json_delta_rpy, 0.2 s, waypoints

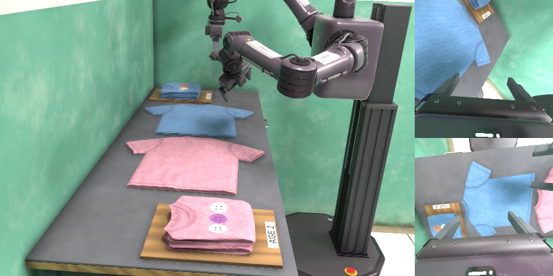R 504 -140 1035, 0 0 -100, 0 100 0, 110. L 412 22 942, -15 -74 -66, -66 -42 62, 110. Base. Camera 447 1507 1317, 4 -93 -37, -100 -6 3

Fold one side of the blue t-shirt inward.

{"right": {"position": {"x": 0.0, "y": -0.1, "z": -0.1}, "rotation": {"roll": 0.0, "pitch": -0.1, "yaw": 0.0}}, "left": {"position": {"x": -10.2, "y": -11.9, "z": -12.7}, "rotation": {"roll": 5.7, "pitch": -5.0, "yaw": -8.8}}}
